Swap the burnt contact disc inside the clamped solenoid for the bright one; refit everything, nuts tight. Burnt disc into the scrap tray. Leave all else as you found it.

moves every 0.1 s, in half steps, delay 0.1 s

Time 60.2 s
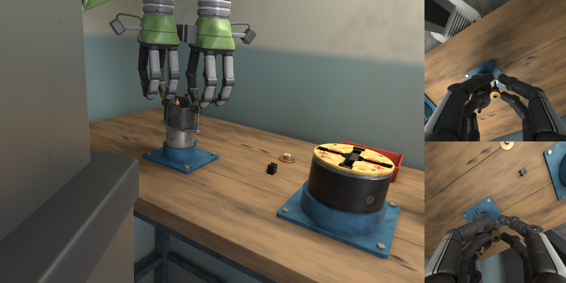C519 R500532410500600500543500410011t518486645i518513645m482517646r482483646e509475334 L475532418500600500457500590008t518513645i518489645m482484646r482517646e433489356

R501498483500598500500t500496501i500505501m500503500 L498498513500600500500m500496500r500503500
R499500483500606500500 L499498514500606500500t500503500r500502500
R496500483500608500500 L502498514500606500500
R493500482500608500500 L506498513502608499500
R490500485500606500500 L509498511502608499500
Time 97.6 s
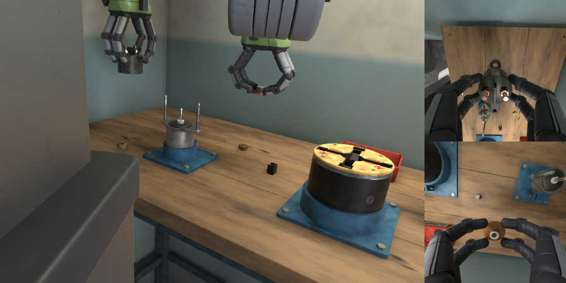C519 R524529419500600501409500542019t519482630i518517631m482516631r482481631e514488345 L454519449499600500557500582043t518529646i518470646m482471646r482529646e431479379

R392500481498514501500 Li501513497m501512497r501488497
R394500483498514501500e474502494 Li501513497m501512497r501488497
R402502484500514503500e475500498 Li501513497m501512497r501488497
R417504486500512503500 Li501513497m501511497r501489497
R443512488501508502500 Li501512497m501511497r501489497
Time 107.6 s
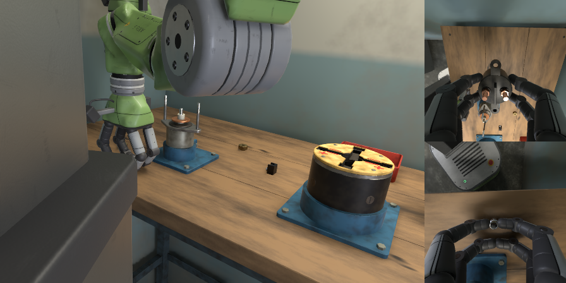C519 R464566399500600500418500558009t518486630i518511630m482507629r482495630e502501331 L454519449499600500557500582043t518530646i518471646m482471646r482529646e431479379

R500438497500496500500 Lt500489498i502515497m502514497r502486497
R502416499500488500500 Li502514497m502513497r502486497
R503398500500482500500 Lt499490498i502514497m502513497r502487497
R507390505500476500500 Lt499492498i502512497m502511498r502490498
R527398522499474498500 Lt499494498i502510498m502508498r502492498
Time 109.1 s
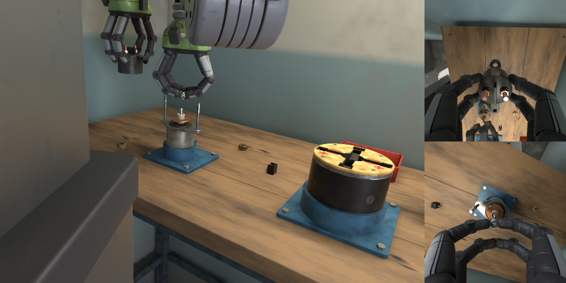C519 R488534418500600500402500518008t518486631i518511631m482507629r482495630e505491345 L454519449499600500557500582043t518529646i518470646m482471646r482529646e431479379

Li502514497m502513497r502488497
Lt500491498i502513497m502512497r502488497
Lt500492498i502512497m502511497r502489497
Li502511498m502510498r502490498
Li502511498m502510498r502490498
R497502497 Li502511498m502510498r502490498
R497512497 Lt499493498i502511497m502510498r502491498
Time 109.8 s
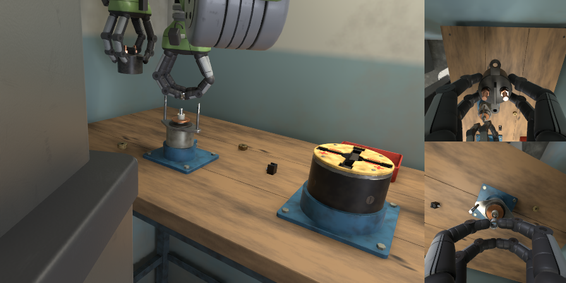C519 R488534418500600500402500518008t518486631i518511631m482507629r482495630e505491345 L454519449499600500557500582043t519529646i518470646m482471646r482529646e431479379

R497522500 Li502511497m502510498r502491498
R497522500 Li502511498m502510498r502491498
R499520498 Lt500492498i502512497m502511497r502489497
R500518497 Lt500491498i502513497m502512497r502488497
R500514497 Lt500490498i502514497m502513497r502488497
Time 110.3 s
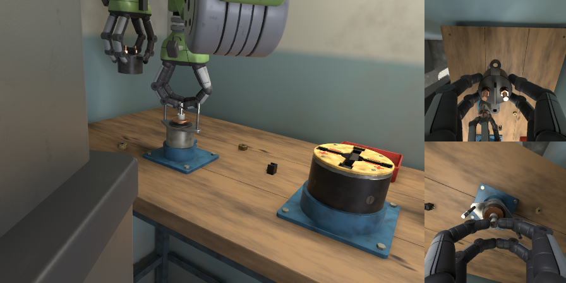C519 R488540419500600500402500518008t518486631i518511631m482507629r482495630e505493345 L454519449499600500557500582043t518529646i518470646m482471646r482529646e431479379

R500508497 Li502514497m502512497r502488497
Lt499491498i502513497m502512497r502488497
R500500497 Li502513497m502511497r502489497
Lt499492498i502512497m502510497r502490497
R499500498 Li502511497m502510498r502490498
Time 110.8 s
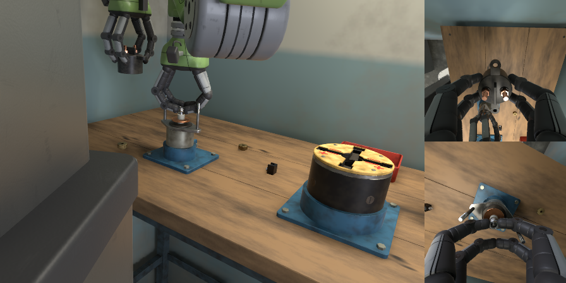C519 R488542418500600500402500518008t518486631i518511631m482507629r482495630e505494344 L454519449499600500557500582043t518529646i518470646m482471646r482529646e431479379

Lt500493498i502511497m502510498r502491498
Lt500492498i502512497m502511498r502489498
Lt500491498i502513497m502512497r502489498
Rt500504498i500493496m500496498r500505497 Lt499490498i502514497m502513497r502487497
Rt500501499i500498499m500498499r500502499 Li502514497m502513497r502487497
R500500497500498500500t500499500i500501500m500501500r500499500 Li502514497m502512497r502487497
Rt500499500 Lt500491498i502513497m502511497r502489497
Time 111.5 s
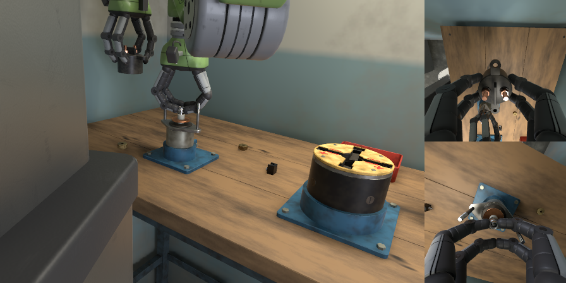C519 R488542419500600500402500518009t518486631i518511631m482507629r482495630e505494344 L454519449499600500557500582043t518529646i518471646m482471646r482529646e431479379

Rt500498500i500502500m500502500r500498500 Lt500492498i502511498m502510498r502490498
Rt500497500i500502500m500503500r500497500 Lt500493498i502510498m502509498r502491498
R502496499t500494500i500506500m500507500r500493500 Li502510498m502509498r502491498
R500478497t500494500i500507500m500510501r500488501 Li502510498m502509498r502492498
R499462498t500498500e500482506 Li502511497m502509498r502491498e500500503
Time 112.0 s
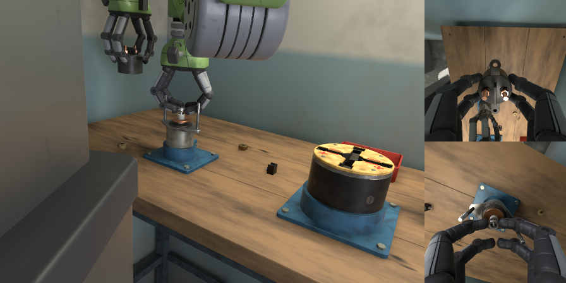C519 R488542418500600500402500517016t518482631i518514631m482511630r482491630e505494344 L454519449499600500557500582043t519529646i518470646m482471646r482529646e431479379

R499458498500502500500m500506501r500492501e498480507 Lt499492498i502512497m502511498r502490498
R500464497r500496500e498484507 Lt499491498i502513497m502512497r502488497e500500503
R500478497 Li502513497m502512497r502488497
R500490500 Li502513497m502512497r502488497
R500494500 Li502513497m502511497r502489497
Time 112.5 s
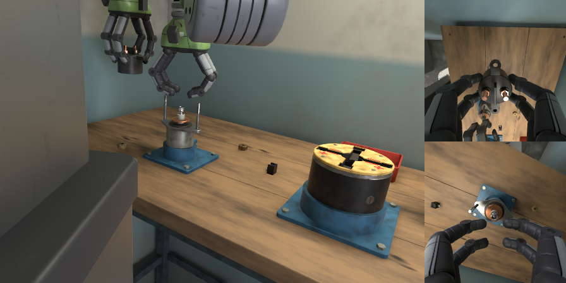C519 R488533418500600500402500518024t518480631i518520631m482520631r482480631e504490345 L454519449499600500557500582043t518529646i518471646m482471646r482529646e431480379

Li502512497m502511497r502489497
Li502512497m502511497r502489497
Li502512497m502511497r502489497
Li502513497m502511498r502489498
Li502513497m502512498r502489498
R500496497502498499500 Li502513497m502512497r502489497
R502482499502488499500 Li502513497m502512497r502488497
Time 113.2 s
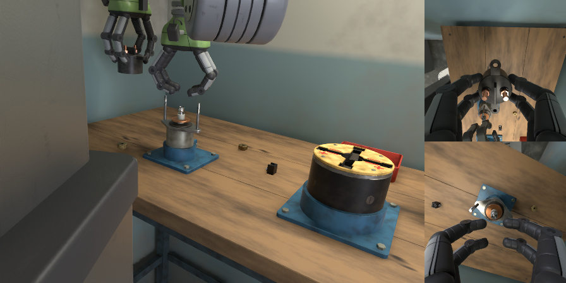C519 R488532418500600500402500518024t518480631i518520631m482520631r482480631e504490346 L454519449499600500557500582043t518529646i518471646m482471646r482529646e431480379

R506466498500476500500 L502498496i502512497m502511497r502489497
R533458496500460500500 L511498485t500492498i502512497m502511497r502489497
R562460492500446500500 L525496471i502512498m502510498r502490498
R586474490500438500500 L542496454i502512498m502511498r502490498
R603490489500432500500 L556498439t499491498i502512497m502511497r502489497
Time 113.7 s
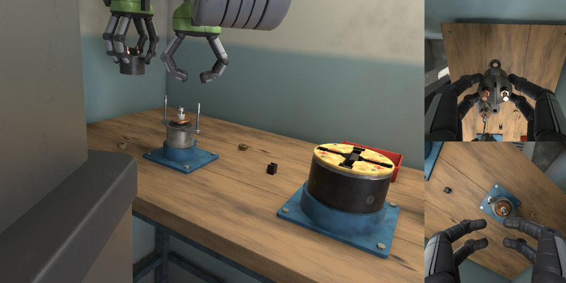C519 R495524418500600501401500489024t518480631i518520631m482520631r482480631e507485345 L456519447500600500557500582043t519529646i518470646m482471646r482529646e432480377

R609498489500430500500 L568498429i502512497m502511497r502489497
R609500492499428498500 L571498424499502498500t499492498i502512497m502510498r502490498
R609500492500428497500 L573498422i502511497m502510498r502490498
R607500490500428497500 L571500424i502511497m502510498r502490498
R604498490500430497500 L568504426i502511497m502510497r502490497
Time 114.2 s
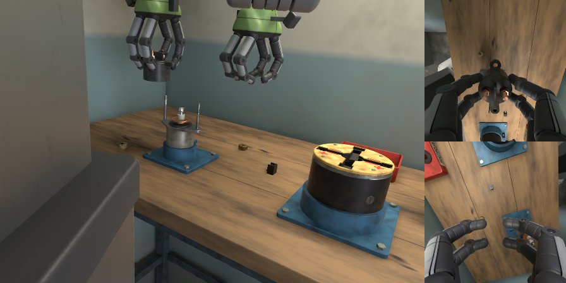C519 R524523416499600500428499430024t518480631i518520631m482520631r482480631e515481342 L475518428500600500558500581043t518529646i518470646m482471646r482529646e437483366

R599498490502434499500 L561514433i502512497m502511497r502489497
R587498491502442499500 L539534456i502512497m502511497r502489497
R573498493500450497500 L514552483t500491498i502513497m502512497r502488498
R551498496500462497500 L500548497i502514496m502512497r502488497
R534498497500474497500 L496534498i502514496m502513497r502488497
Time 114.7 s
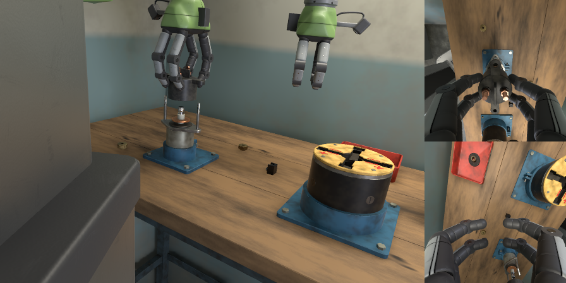C519 R550523413499600500479500402024t518480631i518520631m482520631r482480631e522476343 L488526414500600500558500581043t518529646i518470646m482471646r482529646e440487358

R517496499 L496516498i502513497m502512497r502488497
R503498497500496500500 L497506497i502513497m502512497r502488497
Li502512497m502511497r502488497
R497498497 Li502512497m502511497r502489497
Li502512498m502511498r502489498
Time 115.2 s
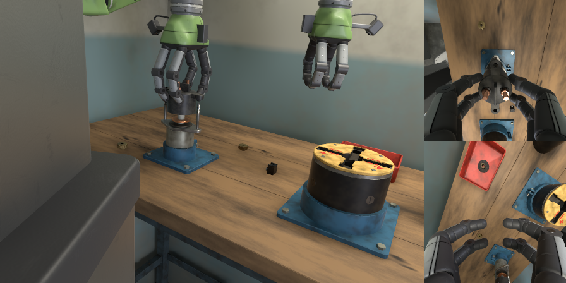C519 R555524413499600500491500400024t518480631i518520631m482520631r482480631e524475344 L488531414500600500558500581043t519529646i518471646m482471646r482529646e440489357

L497498500i502512498m502511498r502489498
Li502512497m502511497r502489497
Li502513497m502511497r502489497
Lt499492498i502512497m502510498r502490498
Li502511497m502510498r502490498
Li502511497m502510498r502490498
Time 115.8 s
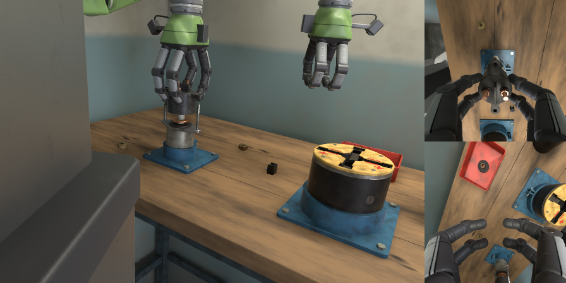C519 R555523413499600500491500400024t518480631i518520631m482520631r482480631e524475344 L488531414500600500558500581043t519529646i518470646m482471646r482529646e440489357

R496496498 Li502511497m502510498r502490498
Li502511497m502510497r502490497
Li502512497m502511497r502490497
Li502512497m502511497r502489497
Lt500491498i502513497m502512498r502489498
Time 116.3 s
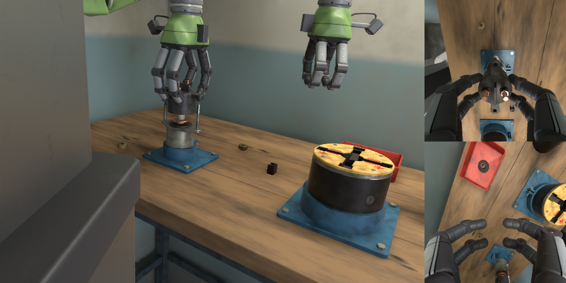C519 R555523413499600500491500400024t518480631i518520631m482520631r482480631e524475344 L488531414500600500558500581043t518529646i518470646m482471646r482529646e440489357

Rt500498502i500502502m500502502r500498502 Li502513497m502512498r502488498
Rt500487511i500513511m500513511r500487511 Li502513497m502512498r502488498
Rt500469517i500533517m500533517r500467517 Li502513497m502512497r502488497
Rt501455513i500542514m500542514r500458514 Li502513497m502512497r502488497
Rt501461505i500537506m500537506r500463506 Li502513497m502512497r502488497
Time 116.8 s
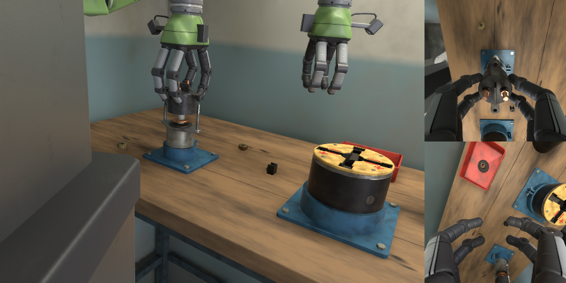C519 R555523413499600500491500400050t518467642i518533642m482532641r482467641e524475344 L488531414500600500558500581043t519529646i518470646m482471646r482529646e440489357

Rt501475499i500526499m500526499r500474499 Li502513497m502512497r502488497
Li502513497m502512497r502488497
Li502513497m502512497r502488497
Li502513497m502512497r502488497
Rt500509500i500494500m500494500r500506500 L497504497t499492498i502512497m502511497r502489497
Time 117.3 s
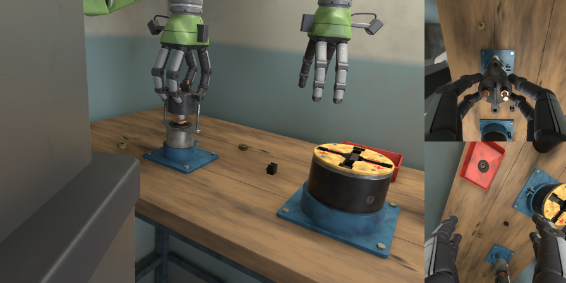C519 R555523413499600500491500400126t519426647i518574647m482573647r482426647e524475344 L488531414500600500558500581043t519529646i518470646m482471646r482529646e440489357

Rt500514500i500488500m500488500r500512500 L496512498i502511498m502510498r502490498
Ri500488500m500488500r500512500 L496518498t499493498i502510498m502509498r502491498
Rt500508500i500489500m500489500r500511500 L496520498i502510498m502509498r502491498
Rt500505500i500489500m500489500r500511500 L499518498i502510498m502509498r502491498
Rt500505500i500489500m500489500r500511500 L499516498t500492498i502511497m502510497r502490497
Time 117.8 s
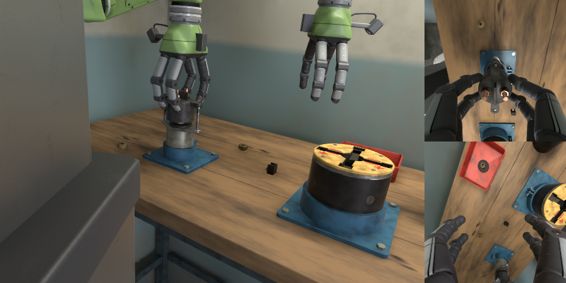C519 R555523413499600500491500400102t519441647i518559647m482559647r482441647e524475344 L487536414500600500558500581043t518529646i518470646m482471646r482529646e439491357

Rt500505500i500489500m500489500r500511500 L499510498i502512497m502511497r502490497
Rt500506500i500489500m500489500r500511500 L497504497i502512497m502511497r502489497
Rt500507500i500489500m500488500r500512500 L497500497t499491498i502513497m502512497r502488497
Rt500508500i500489500m500488500r500512500 Lt499490498i502514497m502513497r502487497
Rt500509500i500489500m500488500r500512500 Li502514497m502513497r502487497
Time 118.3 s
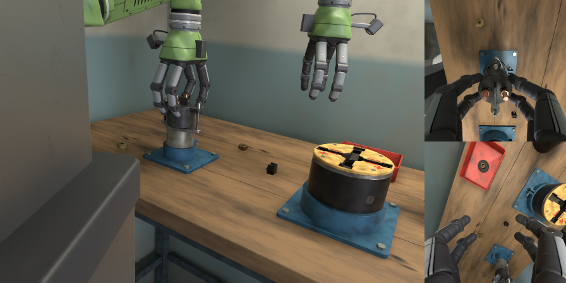C519 R555523413499600500491500400076t519450647i518543647m482542647r482458647e524475344 L487538414500600500558500581043t518529646i518470646m482471646r482529646e439491356

Rt500509500i500488500m500488500r500512500 L499498498i502514497m502513497r502487497
Rt500509500i500488500m500488500r500512500 Li502514497m502513497r502487497
Rt500510500i500488500m500489500r500511500 Lt500491498i502513497m502512497r502488497
Rt500512500i500494500m500494500r500506500 Lt500492498i502512498m502511498r502489498
Rt500503500i500507500m500508500r500492500 Lt500494498i502509498m502508498r502492498
